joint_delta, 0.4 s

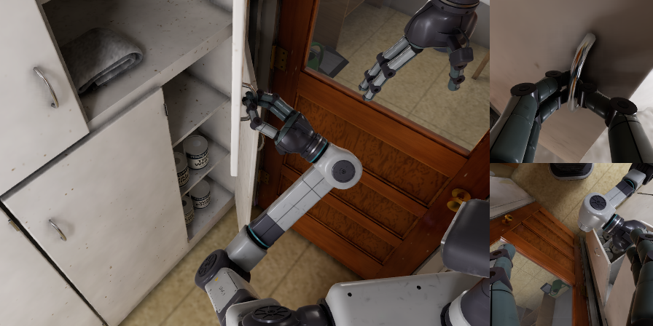R joints 154 13 -91 79 147 -111 -14, 359 2 1509, 2 -1 -100, 0 100 -1, 126, tips 0 -75 146, 12 74 147, -12 74 147. L joints 40 14 -44 116 -79 -98 -44, 492 243 1361, 55 76 35, -81 58 0, 0, tips 0 4 143, 12 0 145, -12 -1 145. Torso joints 323. Camera -96 342 1946, 59 -10 -80, -11 -99 4

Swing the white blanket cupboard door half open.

L502400481438424505490500t500493497i500506498m500507497
